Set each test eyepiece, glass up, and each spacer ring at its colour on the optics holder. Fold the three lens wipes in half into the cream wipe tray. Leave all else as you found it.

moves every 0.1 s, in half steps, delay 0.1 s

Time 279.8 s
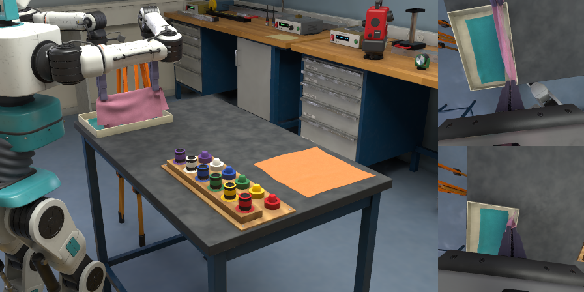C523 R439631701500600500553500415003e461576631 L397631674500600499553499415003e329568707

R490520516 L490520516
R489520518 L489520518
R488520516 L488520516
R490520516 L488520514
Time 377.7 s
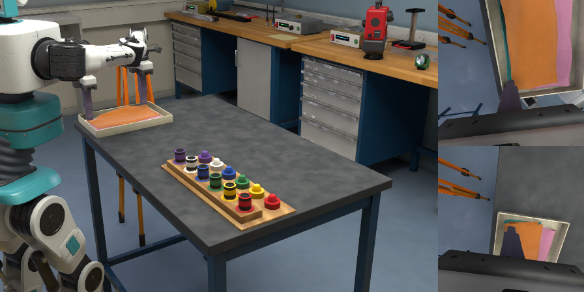C523 R423653732500600500553500415000e427586657 L374660708500600500553500415000e300583717

hold
hold
R500496500 L500496500
R500492500 L500490500
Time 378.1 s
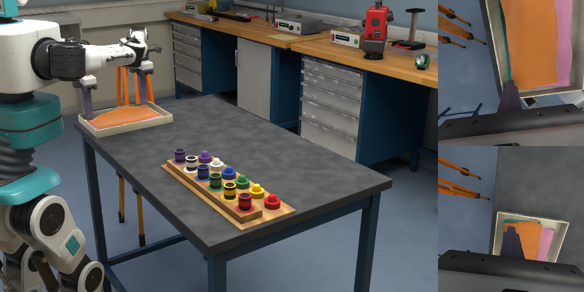C523 R423653732500600500553500415000e427586657 L374660708500600500553500415000e300582717

R500488500 L500482500
R498486501 L500476500
R498482501 L502470499
R496478501500500500512 L502466499500500500512
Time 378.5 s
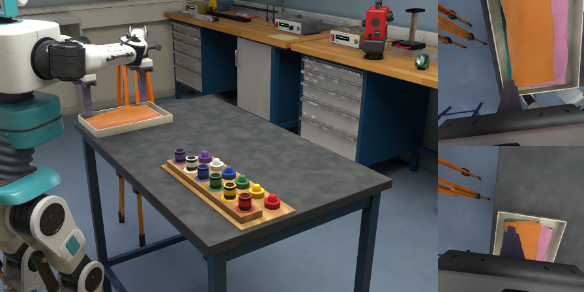C523 R423650732500600500553500415000e427584657 L374655708500600500553500415000e300580717

R498476501 L503464497
R498478501500500500535 L504464494500500500535
R498478501 L504464494
R498478501500500500525 L504466494501500502520
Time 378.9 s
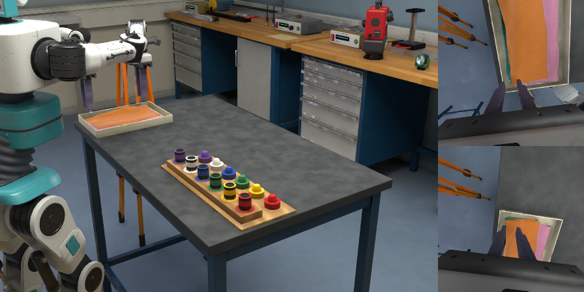C523 R422645732500600500553500415035e427582657 L375647707500600500553500415035e300576717

R498480501 L505468496
R498484501500500500507 L503474497500500500507
R498488501 L503482497
R498492501 L501488497
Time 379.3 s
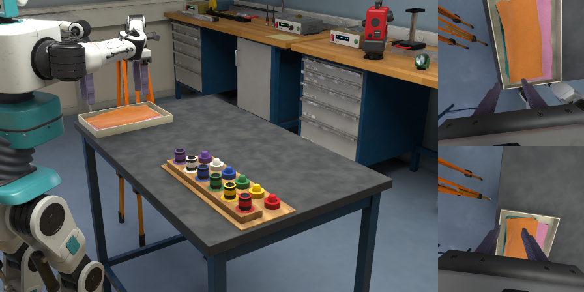C523 R422641732500600500553500415060e427580658 L376641706500600500553500415060e301573717

L502494499
L500498500
R500500500
hold
R500500500500500500494 L499500498500500500505e502508499
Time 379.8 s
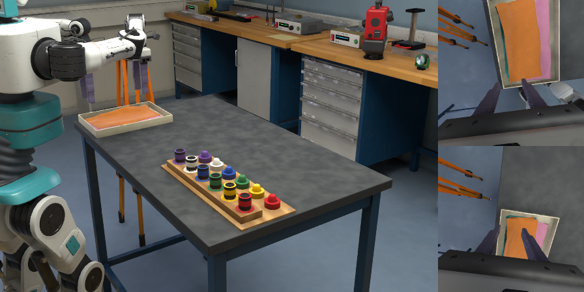C523 R422640732500600500553500415060e427580658 L376640706500600500553500415060e301573717

R494502496 L492498494
R487502492500500500480 L482496489500500500517
R477502486 L469492481
R467508481500500500466 L457490470500500500531
